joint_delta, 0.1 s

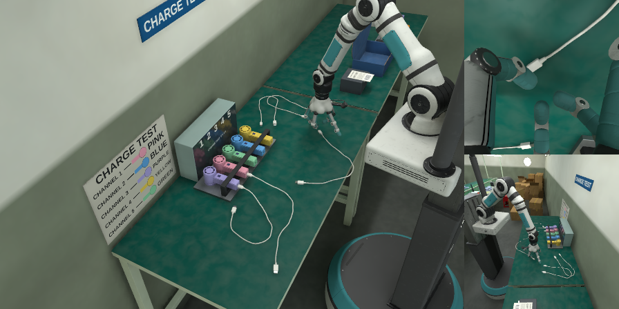R joints 13 42 114 1 24 -73, 516 -100 54, 0 1 -100, 51 86 1, 27, tips 0 -22 132, 110 -36 132, 12 17 132, -12 17 133, -113 -37 129. Torso joints 759. Base. Camera -248 1257 1218, 53 -54 -65, -75 -65 -7

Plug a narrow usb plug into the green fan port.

R520527474492496490501t500499500i504499496m500500500r500500500l500500500 B500500500
